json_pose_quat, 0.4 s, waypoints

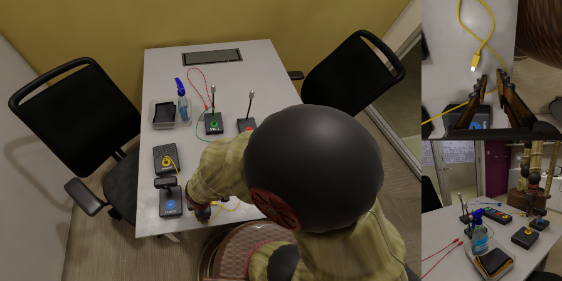R 218 236 22, 0 0 -100, -97 -24 0, 22. Base. Head 3 58. Camera 42 198 851, 53 3 -85, 5 -100 0
{"arm": {"position": [0.218, 0.236, 0.022], "rotation": [0.002, 0.786, -0.618, -0.001], "gripper": 0.022}, "base": [0.000, 0.000, 0.000], "head": [0.054, 1.013]}

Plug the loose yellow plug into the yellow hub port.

{"arm": {"position": [0.228, 0.237, 0.062], "rotation": [0.002, 0.786, -0.618, 0.000], "gripper": 0.029}, "base": [0.001, 0.000, 0.000], "head": [0.051, 1.013]}
